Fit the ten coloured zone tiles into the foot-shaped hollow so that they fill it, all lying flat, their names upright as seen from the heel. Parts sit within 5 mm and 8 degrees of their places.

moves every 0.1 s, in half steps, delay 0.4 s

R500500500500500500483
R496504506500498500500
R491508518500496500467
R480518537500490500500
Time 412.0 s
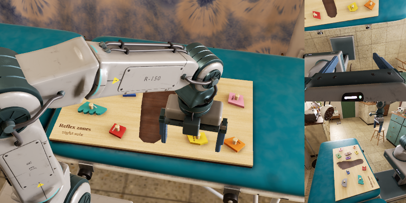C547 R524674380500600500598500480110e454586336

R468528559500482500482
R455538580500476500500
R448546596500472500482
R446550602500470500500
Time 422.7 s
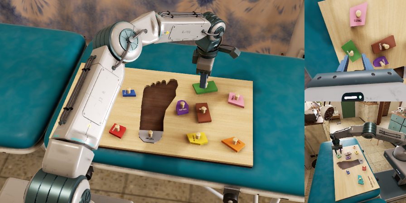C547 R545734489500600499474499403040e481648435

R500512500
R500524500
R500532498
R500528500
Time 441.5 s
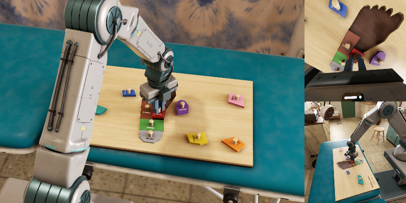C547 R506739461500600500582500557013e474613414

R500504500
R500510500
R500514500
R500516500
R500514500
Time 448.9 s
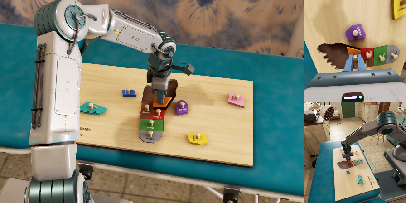C547 R508738472500600500486500401013e453627429

R500504500
R500510500
R500514498
R500514498
R500512498
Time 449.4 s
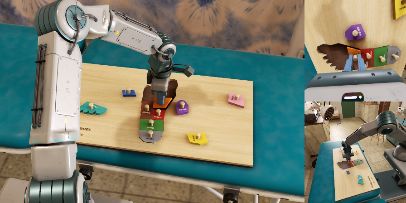C547 R508739472500600500486500401013e453627429

R500510500
R500506500
hold
hold
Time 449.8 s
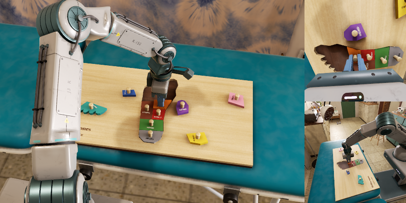C547 R508742471500600500486500401013e454628429

R500498500500500500513
R500496500
R500490500
R500484500
R504474498500494500500
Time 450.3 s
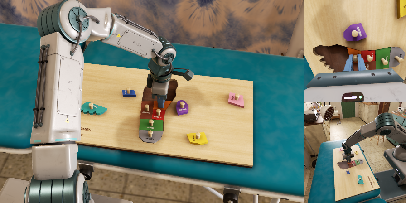C547 R508743471500600500486500401013e454629430

R512466497500486500514
R530466493500464500500
R548474490500440500500
R565484487500420500500
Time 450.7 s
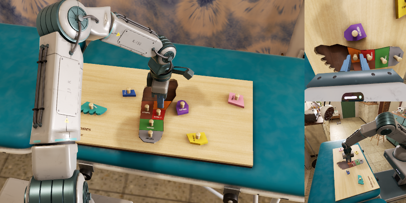C547 R508741471500600500486500401026e454628429

R569494483500416500500
R555498488500432500500e550500494
R534500491500456500500
R514500497500480500500
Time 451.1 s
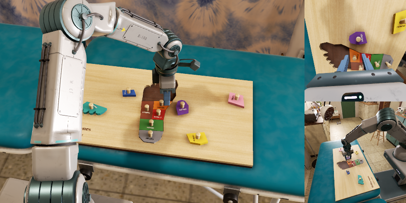C547 R514735470500600500511500401040e458624426

R506500498500494500500
hold
hold
R498512500
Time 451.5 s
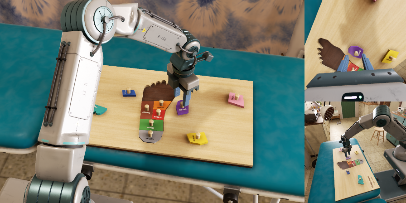C547 R525734468500600500556500417040e469623424

R498524498
R500530500
R500528500
R500520500
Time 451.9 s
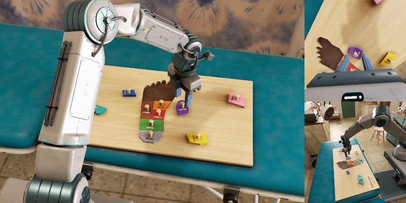C547 R526734468500600500559500419040e470623424

R500510500
R502504500
hold
hold
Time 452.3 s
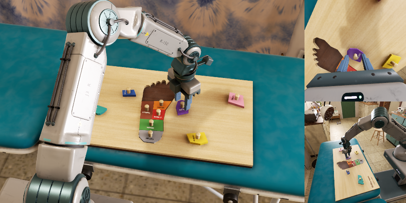C547 R525739468500600500558500419040e471626426

R500500500500500500460
hold
hold
hold
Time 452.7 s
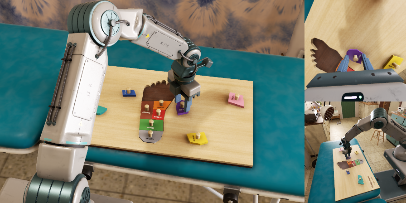C547 R526741468500600500558500419040e472626426

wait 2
R500490498
R498478500
R498466506
R495460518500504500500
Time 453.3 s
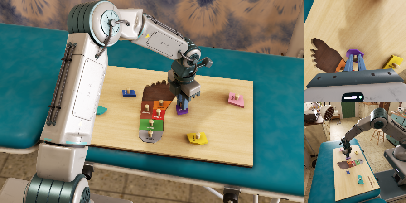C547 R525741468500600500558500419013e472626426

R488462546500516500500
R479470577500526500500
R472494605498534500500
R469514613500536500500
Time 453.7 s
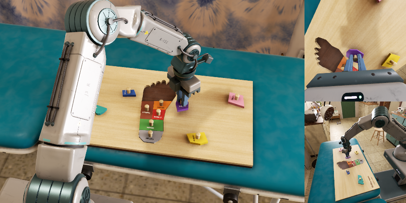C547 R525736468500600500558500419013e471624425

R476530589500530500500
R486534557502520500500
R493530526
R498522508
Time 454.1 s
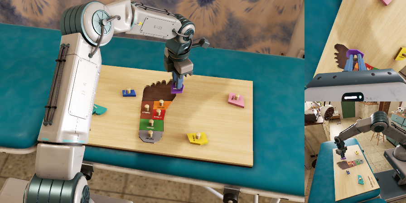C547 R520732485500600499541499409013e467629429

R500510500
hold
hold
hold
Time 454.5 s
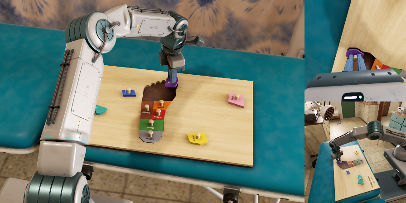C547 R517738496500600500530500404013e466641436

R500500500
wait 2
R500504500
R500510500
R500516500
R500516500
R500514500
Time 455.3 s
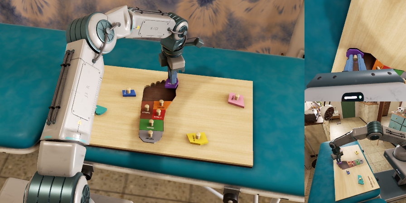C547 R517739496500600500530500404013e466642436

R500508500
R500504500
hold
hold
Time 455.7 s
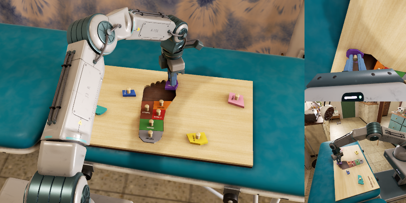C547 R517742496500600500530500404013e467643437

R500500500500500500513
R500498500
R500492500e494500500
R500482500
R494472498500496500500
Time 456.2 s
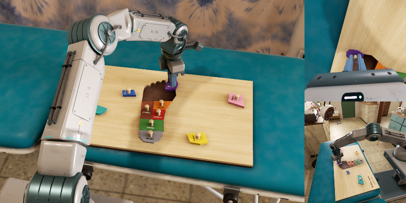C547 R517743496500600500530500404013e467644437

R488464494500490500514
R467468485500472500500
R443474476500454500500
R415484464500432500500
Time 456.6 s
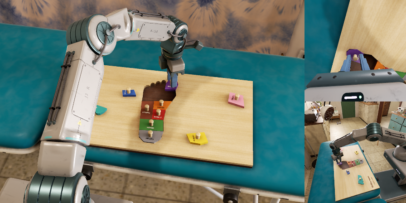C547 R517741496500600500530500404026e466644437

R396492456500416500500
R386498451500408500500
R384500451498406500500e454442458
R386500451498406500500
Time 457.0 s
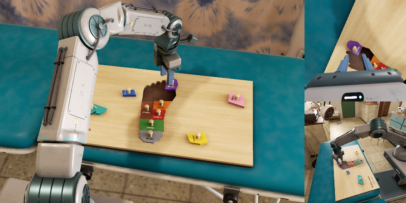C547 R511735493500600500547500412040e462635433

R384500451498406500500
R386500451500406500500
R386500451500408500500
R396500456500416500500
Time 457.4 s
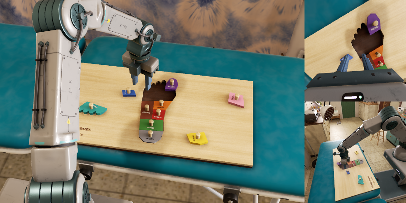C547 R488734483500600501591500458040e452621424

R411498462498428500500
R437500473498448500500
R461500482500468502500
R482500491500484502500
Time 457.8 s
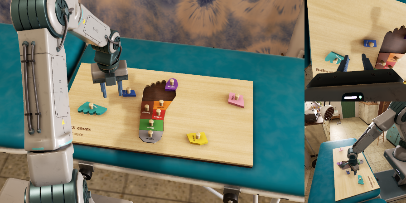C547 R467734474500600501599500516040e446611415

hold
hold
R500500500
R500502500
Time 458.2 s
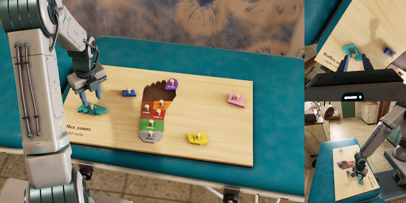C547 R450734467500600500580500561040e443608411

R500512500
R500522498
R500528498
R500528500
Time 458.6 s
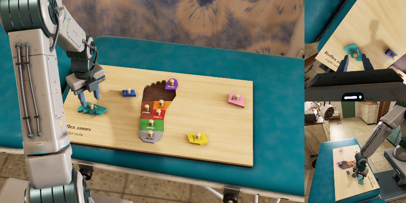C547 R449734466500600500578500562040e443607410

R500520500
R500510500
R500502500
hold
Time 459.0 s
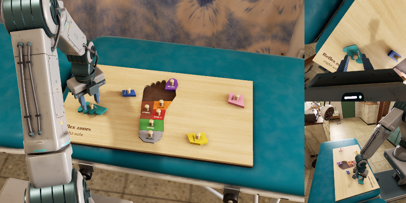C547 R449739466500600500578500562040e443609413

R502500500500500500460
hold
hold
hold
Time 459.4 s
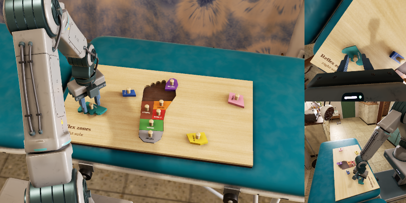C547 R449741466500600500578500562040e444611414

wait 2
R500490500
R500480500
R502466500500504500500e491484482
R508460504500510500500
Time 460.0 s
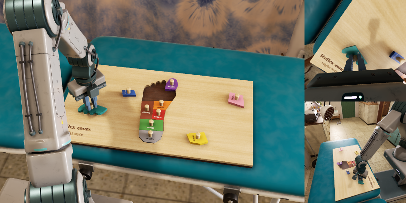C547 R449741466500600500578500562013e444611414

R522462511500528500500
R537470520500550500500
R555484528498574500500
R567494533498592500500
